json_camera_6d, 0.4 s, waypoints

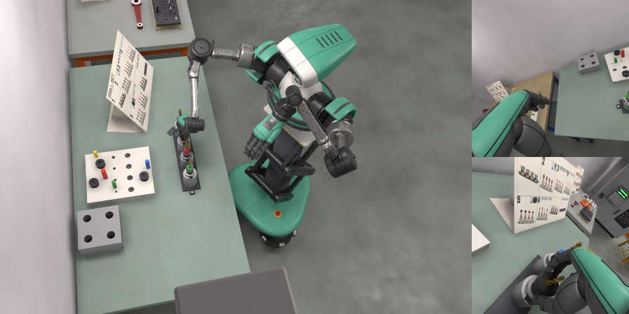R -237 -109 2035, -8 52 85, -41 -80 45, 35, tips 15 21 124, 24 72 125, 6 71 125, -10 41 57, -22 41 51. L 83 -48 1559, -8 52 85, 74 -54 40, 96, tips 15 12 123, 21 -106 124, 4 -106 125, -13 -107 122, -28 -104 102. Base. Camera 1834, 8 -52 -85
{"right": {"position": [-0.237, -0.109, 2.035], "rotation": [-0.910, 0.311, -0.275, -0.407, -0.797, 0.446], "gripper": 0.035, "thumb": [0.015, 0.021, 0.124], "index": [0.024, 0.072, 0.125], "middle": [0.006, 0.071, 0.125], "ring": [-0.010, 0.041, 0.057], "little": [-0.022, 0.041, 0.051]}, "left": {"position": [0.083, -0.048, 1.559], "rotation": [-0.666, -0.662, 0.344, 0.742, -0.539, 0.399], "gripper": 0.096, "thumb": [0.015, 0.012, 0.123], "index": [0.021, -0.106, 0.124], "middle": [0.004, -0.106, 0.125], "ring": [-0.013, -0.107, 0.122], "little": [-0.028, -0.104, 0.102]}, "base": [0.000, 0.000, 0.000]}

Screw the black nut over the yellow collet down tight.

{"right": {"position": [-0.237, -0.108, 2.035], "rotation": [-0.888, -0.424, 0.175, 0.453, -0.745, 0.490], "gripper": 0.020, "thumb": [0.016, 0.033, 0.121], "index": [0.023, 0.066, 0.124], "middle": [0.006, 0.064, 0.123], "ring": [-0.010, 0.043, 0.056], "little": [-0.022, 0.042, 0.051]}, "left": {"position": [0.083, -0.049, 1.559], "rotation": [-0.665, -0.663, 0.343, 0.742, -0.539, 0.398], "gripper": 0.096, "thumb": [0.015, 0.012, 0.123], "index": [0.021, -0.106, 0.124], "middle": [0.004, -0.106, 0.125], "ring": [-0.013, -0.107, 0.122], "little": [-0.028, -0.104, 0.102]}, "base": [0.000, 0.000, 0.000]}
